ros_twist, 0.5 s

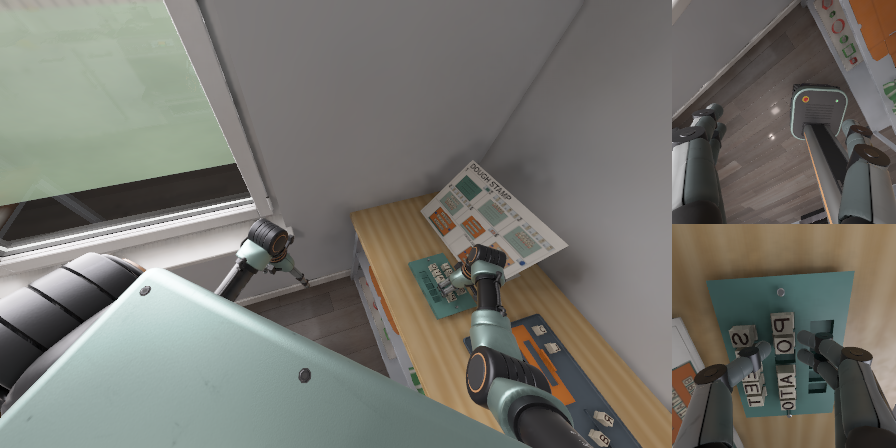R 537 -242 49, -2 1 -100, -63 78 2, 28, tips 0 -23 146, 12 22 147, -12 22 147. L 322 291 154, 0 0 -100, 0 -100 0, 126, tips 0 75 145, 12 -74 147, -12 -74 147. Base. Camera 121 29 844, 54 23 -81, 39 -92 0

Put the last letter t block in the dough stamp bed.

right_twist: {linear: {x: -0.111, y: -0.095, z: 0.086}, angular: {x: -0.01, y: -0.02, z: -0.27}}
right_gripper: {position: 0.029}
right_thumb: {thumb_x: 0.000, thumb_y: 0.000, thumb_z: 0.000}
right_index: {index_x: 0.000, index_y: 0.000, index_z: 0.000}
right_middle: {middle_x: 0.000, middle_y: 0.000, middle_z: 0.000}
left_twist: {linear: {x: 0.000, y: 0.000, z: 0.000}, angular: {x: 0.00, y: 0.00, z: 0.00}}
left_gripper: {position: 0.126}
left_thumb: {thumb_x: 0.000, thumb_y: 0.000, thumb_z: 0.000}
left_index: {index_x: 0.000, index_y: 0.000, index_z: 0.000}
left_middle: {middle_x: 0.000, middle_y: 0.000, middle_z: 0.000}
cmd_vel: {linear: {x: 0.000, y: 0.000}, angular: {z: 0.000}}
